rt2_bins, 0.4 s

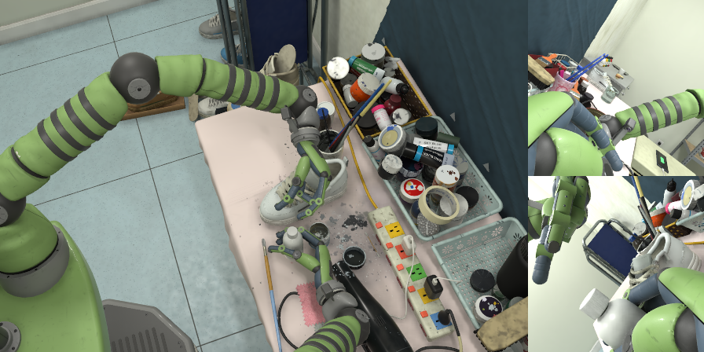R 605 6 867, -69 71 -15, 72 69 -3, 14, tips 12 31 148, 24 64 142, 5 56 141. L 650 26 978, -72 -58 -38, -59 80 -10, 22, tips 16 -13 146, 15 -67 144, 6 -33 77. Camera 470 -564 2106, 11 52 -85, 94 -32 -7

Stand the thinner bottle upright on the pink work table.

0 130 138 126 128 127 70 255 128 128 128 128 128 128 128 128 128 121 181 145 128 128 178 213 128 128 128 128 128 128 128 127 129
